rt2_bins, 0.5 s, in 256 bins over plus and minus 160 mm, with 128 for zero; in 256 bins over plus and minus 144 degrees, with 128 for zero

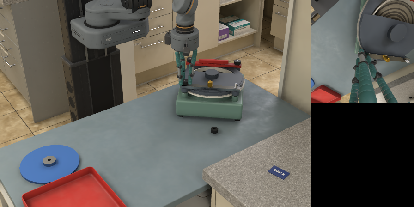R 521 95 151, 0 0 -100, -17 99 0, 26. Base. Camera 1741 -803 993, -72 45 -53, 55 84 -3

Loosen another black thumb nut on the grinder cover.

0 128 128 129 128 128 156 213 128 128 128
